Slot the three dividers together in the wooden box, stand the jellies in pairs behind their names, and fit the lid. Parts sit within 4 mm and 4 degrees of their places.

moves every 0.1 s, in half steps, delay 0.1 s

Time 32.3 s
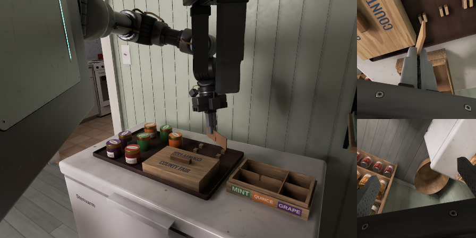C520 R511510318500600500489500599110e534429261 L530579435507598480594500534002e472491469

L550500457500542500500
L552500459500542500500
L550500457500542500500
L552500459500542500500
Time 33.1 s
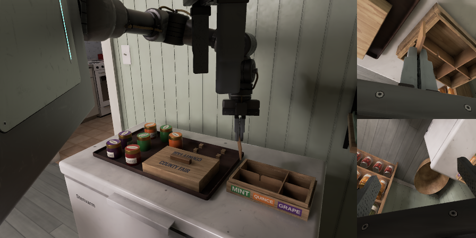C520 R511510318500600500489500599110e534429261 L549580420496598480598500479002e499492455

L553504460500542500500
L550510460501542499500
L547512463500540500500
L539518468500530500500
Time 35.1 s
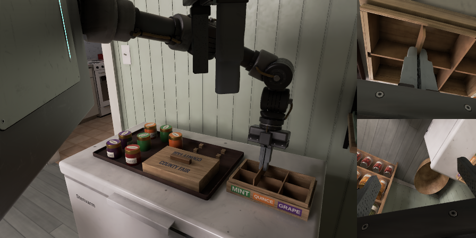C520 R511510318500600500489500599110e534429261 L565600407487598483581500441002e521501429

L500518500
hold
hold
hold
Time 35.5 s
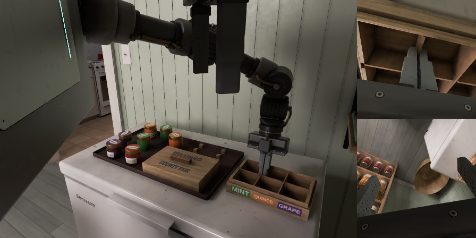C520 R511510318500600500489500599110e534429261 L565604407487598483581500441002e521504427

hold
L500502500500500500518
hold
hold
hold
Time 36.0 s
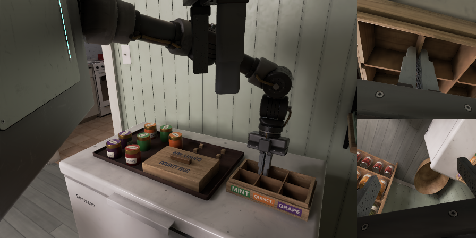C520 R511510318500600500489500599110e534429261 L564604407488598483581500441011e521504428

hold
hold
L500484500
L500456500
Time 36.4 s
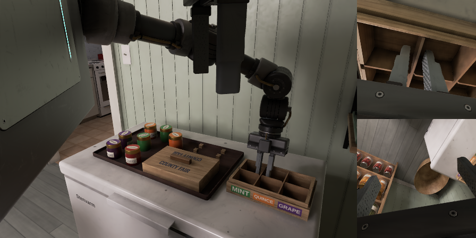C520 R511510318500600500489500599110e534429261 L565605407487598483581500441020e521504428

L499420504500496500540
L494394506500490500540
L478390524500482500540e468428564
L457408547500478500537
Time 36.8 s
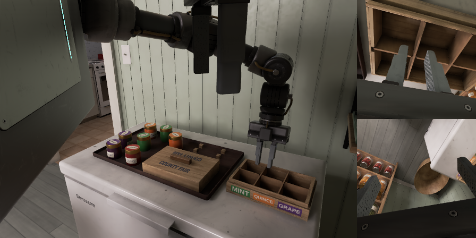C520 R511510318500600500489500599110e534429261 L564592408488598483583500444032e519497433

L434440572500478500500
L419472589499478501500
L415492596499478501500
L413500597499478501500
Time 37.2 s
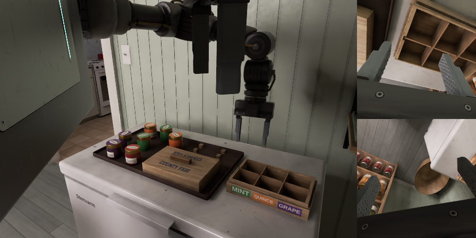C520 R511510318500600500489500599110e534429261 L554579419491598482590500455069e507488449

L415500596500478500500
L413500595500478500500
L413498595501478501500
L412500596501478501500
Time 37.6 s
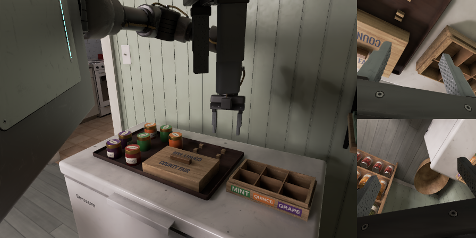C520 R511510318500600500489500599110e534429261 L538579437494598480595500469069e487488463

L413500597500478500500
L415500599500478500500
L413500597500476500500
L415500596500478500500
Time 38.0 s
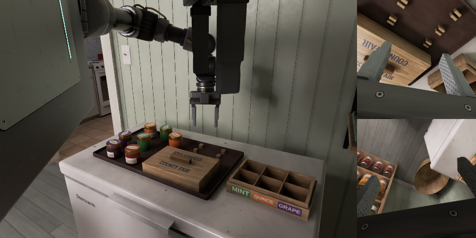C520 R511510318500600500489500599110e534429261 L522579455497598480599500483069e468488471

L415500596500478500500
L415498596500478500500
L413500597501476501500
L413500597501476501500
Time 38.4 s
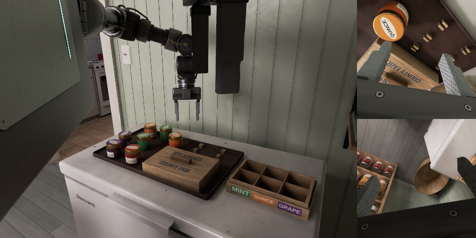C520 R511510318500600500489500599110e534429261 L506579473500598479600500497069e452487474

L416502595500478500500
L421504590500480500500
L432506577500484500500
L451510556
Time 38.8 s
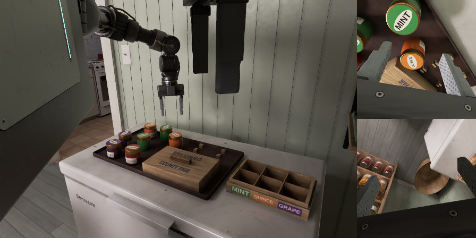C520 R511510318500600500489500599110e534429261 L490580491503598479599500512069e442486475

L471510533
hold
hold
hold
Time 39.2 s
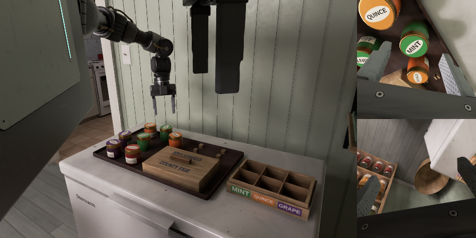C520 R511510318500600500489500599110e534429261 L484581499504598479599500516069e441487474

hold
hold
hold
L503506480
L505516462
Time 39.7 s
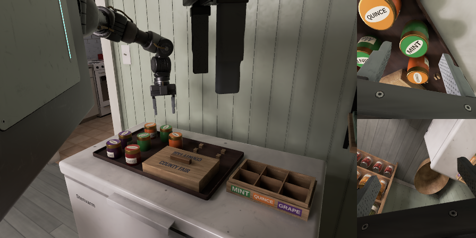C520 R511510318500600500489500599110e534429261 L484581499503598479599500516069e441487474

L505536453
L504554460
L502562476
L502556490
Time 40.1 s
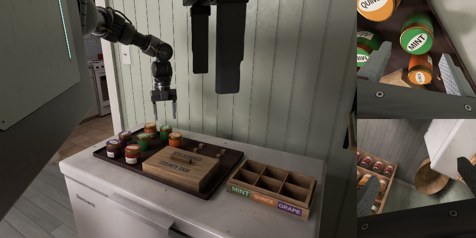C520 R511510318500600500489500599110e534429261 L485587492503598479599500516069e440487474

L501546499
L500536500
L499520499
hold
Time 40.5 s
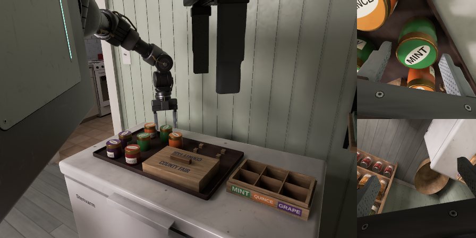C520 R511510318500600500489500599110e534429261 L485597491503598479599500516069e443490474

hold
L500500500500500500460
L500500500500500500460
L500500500500500500460
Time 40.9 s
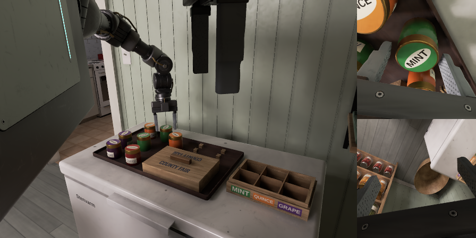C520 R511510318500600500489500599110e534429261 L485598491503598479599500516069e444490474

hold
hold
L500498500500500500460
L500498500500500500490
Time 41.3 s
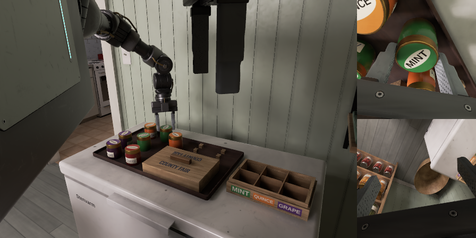C520 R511510318500600500489500599110e534429261 L485598491503598479599500516055e444490474

L500498500500500500490
L500498500500500500490
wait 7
L501498499
L501496499
hold
hold
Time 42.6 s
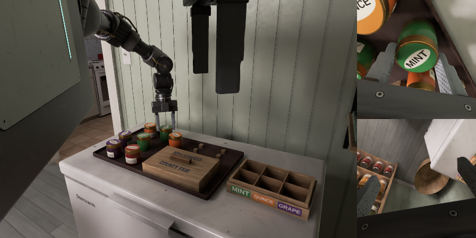C520 R511510318500600500489500599110e534429261 L485598491503598479599500516054e444490474

hold
L499472499
L500444497
L503408497
L509392489
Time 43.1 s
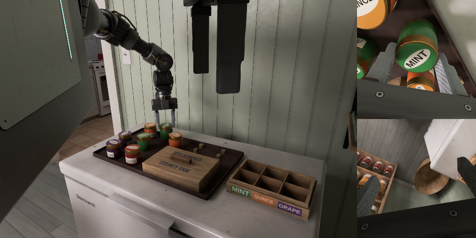C520 R511510318500600500489500599110e534429261 L485593491503598479599500516054e442489474

L530394468
L553414443
L575448422
L587476411
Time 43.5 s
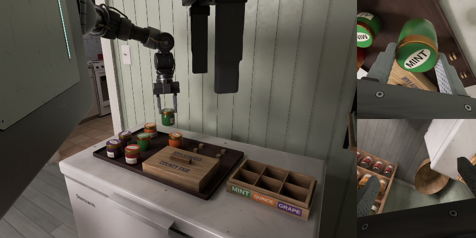C520 R511510318500600500489500599110e534429261 L489575486504598480599500516054e437485474

L592494406
L591500404500500500500
L591500404
L590498403
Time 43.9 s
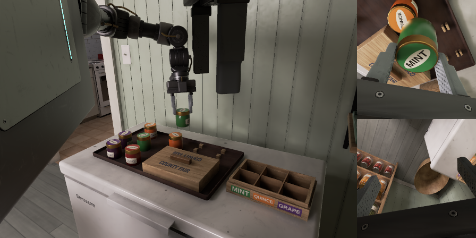C520 R511510318500600500489500599110e534429261 L506572469503598480599500516054e447486474

L589498405e589504489
L591498404
L592498406
L589498405
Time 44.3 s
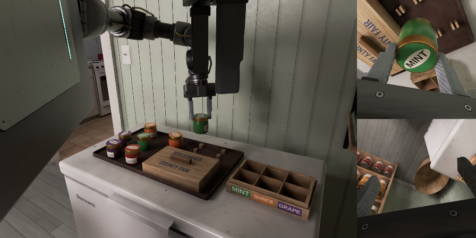C520 R511510318500600500489500599110e534429261 L523572452503598480599500516054e463487472

L591498404
L591498404
L589500405e603496451
L588504407e604490444
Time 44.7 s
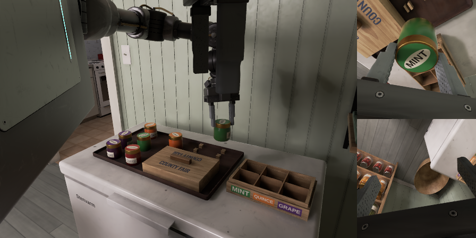C520 R511510318500600500489500599110e534429261 L540572434503598479599500516054e482489466

L585514412
L576524421
L552532444
L530532468
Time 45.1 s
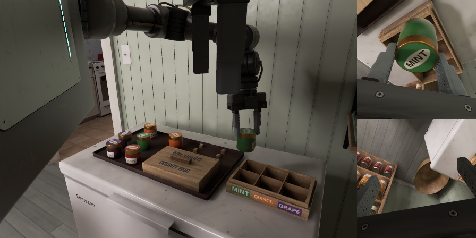C520 R511510318500600500489500599110e534429261 L555575417503598479599500516054e500490455

L510522487
hold
hold
hold
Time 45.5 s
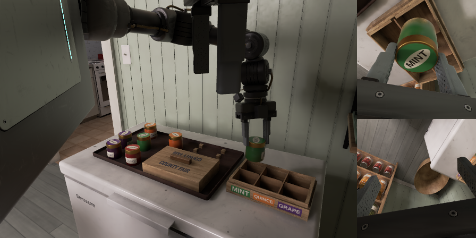C520 R511510318500600500489500599110e534429261 L560580413503598479599500516054e504492451

hold
L500520500
L499540499
L497554500
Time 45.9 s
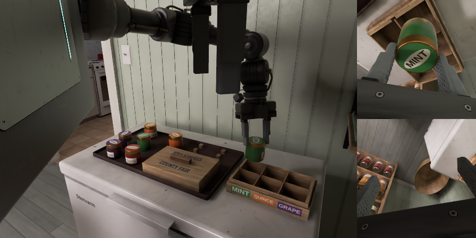C520 R511510318500600500489500599110e534429261 L560580413503598479599500516054e504493451

L500550500
L500550500
L499552499
L499544499
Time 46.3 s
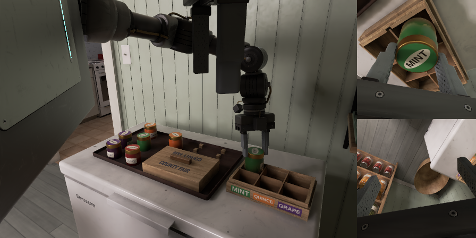C520 R511510318500600500489500599110e534429261 L559591413503598479599500516054e505499449

L499532501
L501514501
hold
L499498499
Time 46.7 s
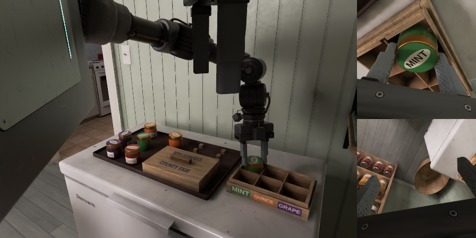C520 R511510318500600500489500599110e534429261 L559597413503598479599500516054e506503447

hold
hold
hold
L500500500500500500513
hold
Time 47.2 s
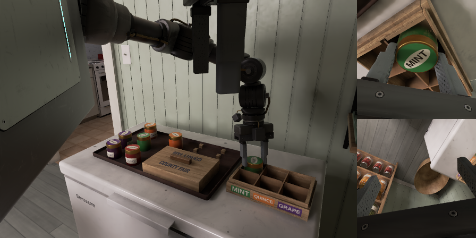C520 R511510318500600500489500599110e534429261 L559598413503598479599500516054e506503447

hold
hold
L499494499
L499472499
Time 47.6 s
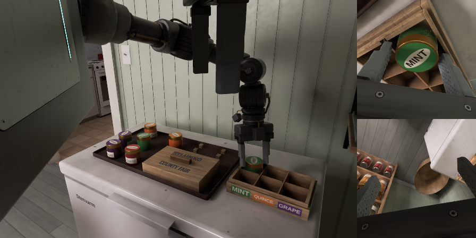C520 R511510318500600500489500599110e534429261 L559598413503598479599500516067e506503447

L497444503e497462514
L486418514
L468408531
L445426553
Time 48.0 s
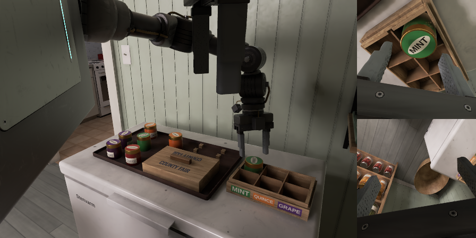C520 R511510318500600500489500599110e534429261 L558587414503598480599500516067e504497450

L426458574
L414486586
L412496590
L412500587
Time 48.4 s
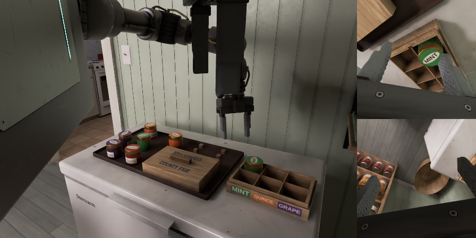C520 R511510318500600500489500599110e534429261 L545579428504598480599500516067e491491461

L412500587
L412500585
L412498587
L411498589
